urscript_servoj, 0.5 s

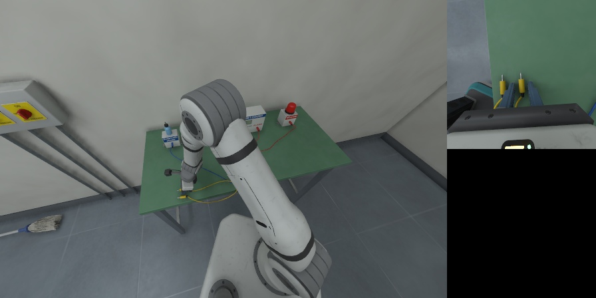R joints -60 40 121 69 19 -125, 239 454 15, -17 32 -93, 88 48 0, 26. Torso joints 531. Base. Head 16 52. Camera -4 171 736, 60 17 -78, 28 -96 0
servoj([-1.0554, 0.7019, 2.1164, 1.2126, 0.3314, -2.1833])
rq_move(194)
set_torso([0.531])
set_base([0.000, 0.000, 0.0000])
set_head([0.2797, 0.9023])

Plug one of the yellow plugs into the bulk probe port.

servoj([-1.0555, 0.7046, 2.1156, 1.2172, 0.3307, -2.1882])
rq_move(254)
set_base([0.000, 0.000, -0.0004])
set_head([0.2770, 0.9016])
